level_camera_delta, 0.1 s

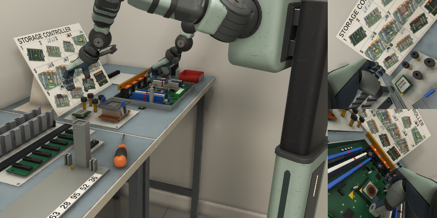R -10 437 1441, 0 100 1, -94 0 35, 33, tips 13 8 92, 13 71 92, 5 36 62, -8 34 55. L -276 375 1171, 1 100 0, 93 -1 -36, 40, tips 12 -13 105, 17 -66 105, 4 -66 105, -11 -66 102. Base. Camera 481, 1 36 93, 100 -2 0

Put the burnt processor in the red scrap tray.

R500509496500500500501t500500500i500500500m501500501r500500500 L501499500t500500500i500500500m500500500r500500500 B500500500
